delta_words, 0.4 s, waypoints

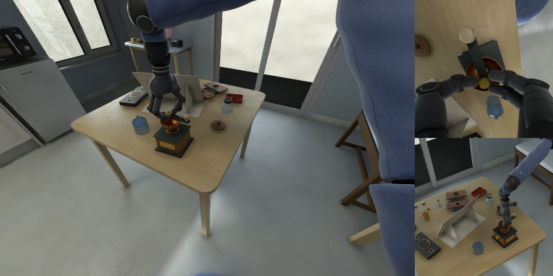R -160 377 555, -1 100 0, -72 -1 -69, 19, tips 0 -22 158, 15 17 159, -15 21 161. Base. Camera 555, 0 68 74, 100 0 0

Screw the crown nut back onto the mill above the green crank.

R right 0 open 12t500495500i500508501m500505499 B500500500
